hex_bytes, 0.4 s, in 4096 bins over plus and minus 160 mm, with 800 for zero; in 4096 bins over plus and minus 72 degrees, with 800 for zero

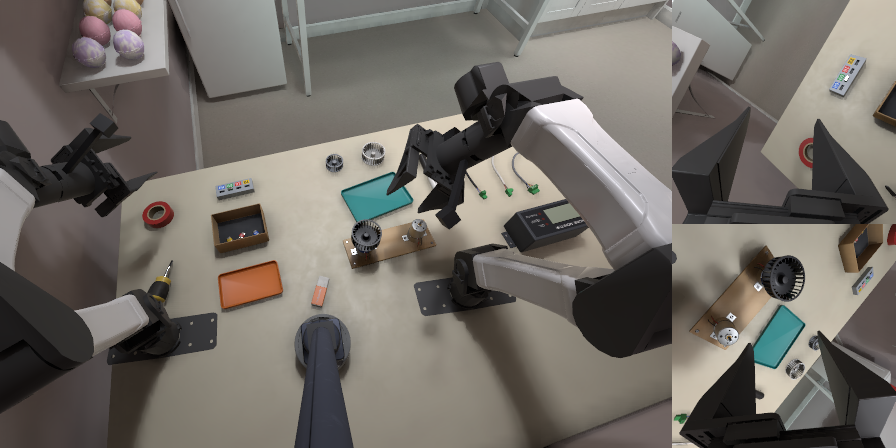R 131 477 323, -52 84 16, -83 -54 16, 75. L -376 453 405, 20 64 74, 54 56 -63, 75. Camera 628, 0 87 50, 100 0 0

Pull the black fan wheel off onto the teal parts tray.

93E8FC8D38D8865445000800800800800800800000
